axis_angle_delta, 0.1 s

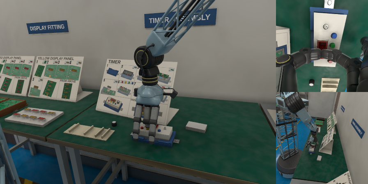R 450 106 834, 0 0 -100, -77 -63 0, 0, tips 0 -11 156, 30 99 175, 0 6 158, -30 99 174. Base. Camera 86 -453 1216, 46 82 -34, 86 -50 -5

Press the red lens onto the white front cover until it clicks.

position: -1.0 1.5 1.6; rotation: -0.56 -0.30 0.77 5.2; gripper: 0.0; thumb: 0.0 -0.6 0.1; index: 0.0 1.5 -0.9; middle: 0.0 0.6 0.0; ring: 0.0 1.4 -0.8
base: 0.0 0.0 0.0
